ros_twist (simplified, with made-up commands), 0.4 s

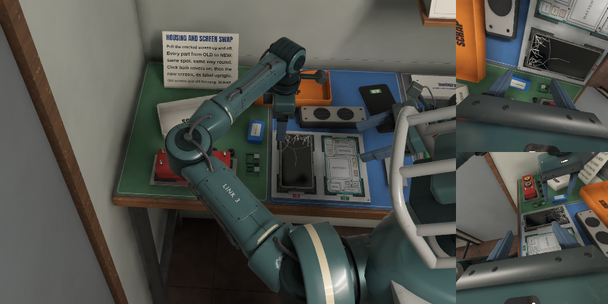R 365 4 147, 20 84 -51, 97 -24 -1, 78. L 509 150 79, 1 -1 -100, -98 21 -1, 76. Base. Camera -308 417 1010, 62 -11 -77, -17 -98 0

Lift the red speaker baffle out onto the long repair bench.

right_twist: {linear: {x: 0.000, y: 0.000, z: 0.000}, angular: {x: 0.00, y: 0.00, z: 0.00}}
right_gripper: {position: 0.078}
left_twist: {linear: {x: -0.064, y: 0.213, z: 0.010}, angular: {x: 0.00, y: 0.00, z: -0.02}}
left_gripper: {position: 0.076}
cmd_vel: {linear: {x: 0.000, y: 0.000}, angular: {z: 0.000}}
